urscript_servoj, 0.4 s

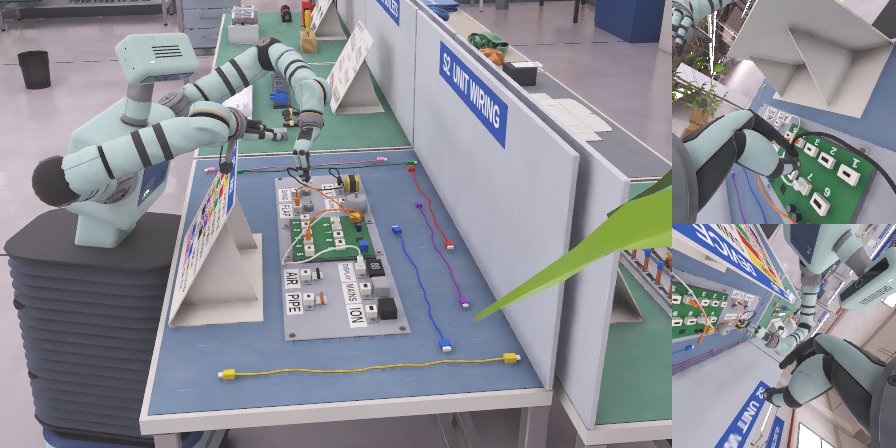R joints 141 106 -101 106 -27 64 23, 510 -232 1151, 77 56 -31, -59 80 -4, 20, tips 13 17 104, 13 62 105, 6 37 63. L joints 130 64 -101 103 -55 55 117, 511 48 954, 8 -2 -100, 9 100 -1, 7, tips 13 -26 104, 13 -53 106, 6 -38 53. Torso joints 120. Base. Camera 907 -1742 1660, -16 89 -42, 99 17 -2
servoj([2.4604, 1.8570, -1.7676, 1.8579, -0.4646, 1.1144, 0.4038]) # right
rq_move(192) # right
set_thumb([0.013, 0.017, 0.104]) # right
set_index([0.013, 0.062, 0.105]) # right
set_middle([0.006, 0.037, 0.063]) # right
servoj([2.2765, 1.1143, -1.7583, 1.7962, -0.9564, 0.9611, 2.0340]) # left
rq_move(234) # left
set_thumb([0.013, -0.026, 0.104]) # left
set_index([0.013, -0.053, 0.106]) # left
set_middle([0.006, -0.038, 0.053]) # left
set_torso([0.120])
set_base([0.000, 0.000, 0.0000])

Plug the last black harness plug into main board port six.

servoj([2.4586, 1.8566, -1.7690, 1.8583, -0.4631, 1.1135, 0.4013]) # right
rq_move(193) # right
servoj([2.2091, 1.0457, -1.9369, 1.7838, -0.9958, 0.6512, 2.4025]) # left
rq_move(255) # left
set_thumb([0.015, -0.040, 0.099]) # left
set_index([0.015, -0.039, 0.101]) # left
set_middle([0.006, -0.037, 0.053]) # left
set_base([0.000, 0.000, 0.0001])
